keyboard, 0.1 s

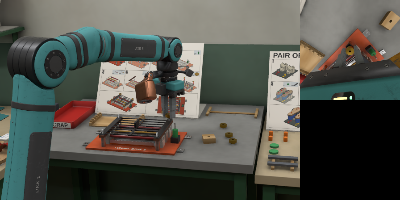R 43 520 1596, 0 100 0, 66 0 -75, 24. Camera 598, -1 28 96, 100 4 0

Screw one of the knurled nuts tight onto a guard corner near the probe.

> d1 f2 w1 x24
